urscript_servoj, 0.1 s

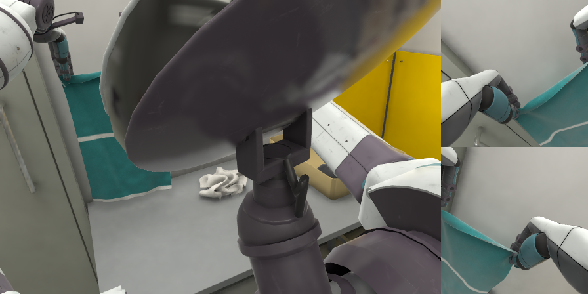R joints 123 17 -54 61 45 -79 31, 1016 -77 515, 26 2 -97, 96 5 26, 0, tips 22 48 154, 31 63 155, 5 59 154. L joints 135 28 -79 62 66 -68 33, 1015 162 525, 26 -2 -97, -96 5 -26, 0, tips 20 -46 154, 30 -65 155, 5 -63 154. Torso joints 408. Base. Camera -56 130 704, 83 -34 -44, -42 -91 -8
servoj([2.1525, 0.2926, -0.9405, 1.0581, 0.7804, -1.3863, 0.5361]) # right
rq_move(255) # right
set_thumb([0.022, 0.048, 0.154]) # right
set_index([0.031, 0.063, 0.155]) # right
set_middle([0.005, 0.059, 0.154]) # right
servoj([2.3602, 0.4836, -1.3741, 1.0765, 1.1574, -1.1911, 0.5783]) # left
rq_move(255) # left
set_thumb([0.020, -0.046, 0.154]) # left
set_index([0.030, -0.065, 0.155]) # left
set_middle([0.005, -0.063, 0.154]) # left
set_torso([0.408])
set_base([0.000, 0.000, 0.0000])

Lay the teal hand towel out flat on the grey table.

servoj([2.1459, 0.2596, -0.9419, 0.9743, 0.7691, -1.3313, 0.5025]) # right
set_thumb([0.025, 0.083, 0.138]) # right
set_index([0.028, 0.039, 0.144]) # right
set_middle([0.007, 0.051, 0.149]) # right
servoj([2.3352, 0.4428, -1.3684, 0.9911, 1.1496, -1.1529, 0.5376]) # left
set_thumb([0.026, -0.083, 0.138]) # left
set_index([0.029, -0.041, 0.144]) # left
set_middle([0.007, -0.054, 0.149]) # left
set_base([0.000, 0.000, 0.0001])
